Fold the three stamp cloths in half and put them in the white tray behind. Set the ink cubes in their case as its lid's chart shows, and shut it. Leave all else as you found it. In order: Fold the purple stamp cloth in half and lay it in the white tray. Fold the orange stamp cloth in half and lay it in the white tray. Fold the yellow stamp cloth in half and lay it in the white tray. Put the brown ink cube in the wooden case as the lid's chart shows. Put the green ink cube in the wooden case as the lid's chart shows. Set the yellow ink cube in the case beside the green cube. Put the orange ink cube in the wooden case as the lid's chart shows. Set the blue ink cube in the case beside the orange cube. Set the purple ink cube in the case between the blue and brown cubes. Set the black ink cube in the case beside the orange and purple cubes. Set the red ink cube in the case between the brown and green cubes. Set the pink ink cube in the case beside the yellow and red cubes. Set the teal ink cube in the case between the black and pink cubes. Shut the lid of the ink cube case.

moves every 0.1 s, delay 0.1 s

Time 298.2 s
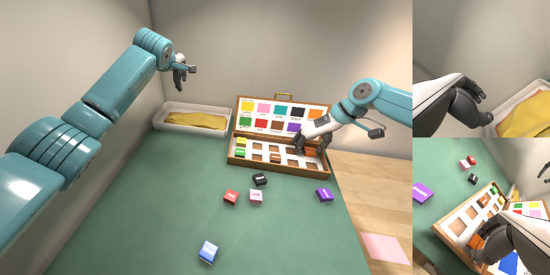C540 R587607357524597511405521522033t515524624i521572625m504572626e610547281 L480568399504594533490533406033t515477624i521429625m504429625e443553299 E500540

R496487496500499501500i500499500
R491485492500496501500t500497500i500501500m500502500
R482486484499492501500t500493500i500505500m500506500
R475490478499489502500i500505500
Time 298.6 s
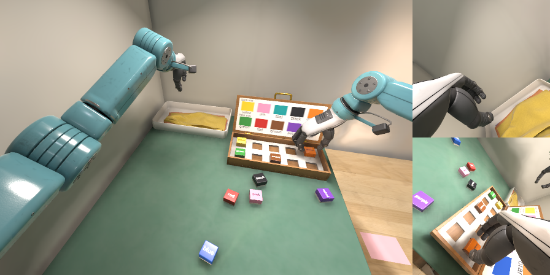C540 R584601355523597512404520518036t515522624i521573625m504573626e612546280 L480568399504594533490533406033t515477624i521429625m504429625e443553299 E500540

R472493475499487502500
R471495474498486502500t500498500
R471496474498487502500e504497496
R471497474498487502500e503497497
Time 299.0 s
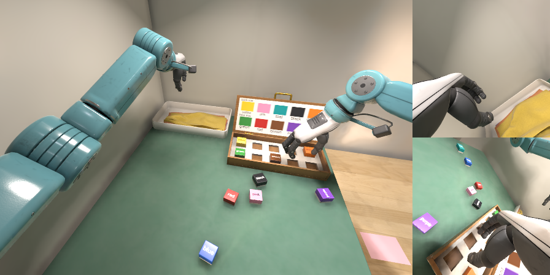C540 R572598344518597514402518499046t515517624i521578625m504578626e615545277 L480568399504594533490533406033t515477624i521429625m504429625e443553299 E500540

R471497473498487503500e502498498
R471498473498486503500
R471498474499486502500
R471499474499487502500
